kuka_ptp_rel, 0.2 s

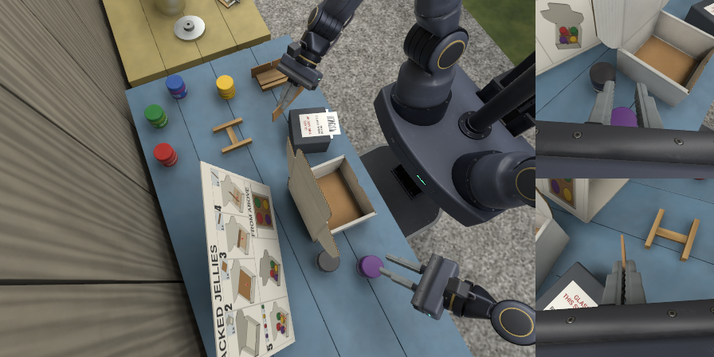R joints 7 14 -28 130 89 29 39, 433 -296 145, 66 29 -69, 39 -92 -1, 2. L joints 72 30 58 121 22 30 76, 434 193 175, 40 -71 -58, -87 -50 0, 24. Torso joints 517. Base. Camera 680 104 861, -14 -30 -94, -89 46 -1

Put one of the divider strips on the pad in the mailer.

R: PTP_REL {A1 -3.51, A2 1.35, A3 2.96, A4 -0.85, A5 -5.02, A6 0.19, A7 3.58}
R: GRIP(0.0)
L: PTP_REL {A1 0.06, A2 -0.03, A3 0.05, A4 0.04, A5 0.02, A6 0.00, A7 -0.03}
